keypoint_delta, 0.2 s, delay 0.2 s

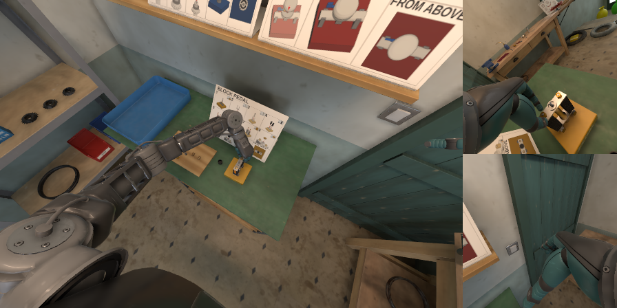R 415 233 134, 0 82 57, 100 0 -1, 96, tips 15 -12 123, 21 106 124, 4 106 125, -13 107 122. L 55 707 324, 0 100 1, -62 -1 78, 8, tips 15 -31 124, 16 -63 125, 6 -44 73, -10 -40 66. Base. Head 31 64. Camera 846, 0 90 44, 100 0 0

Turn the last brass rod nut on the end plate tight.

R500500500 L498501500500500491504500509t500500500i500500500m500500501r500500499 B500500500
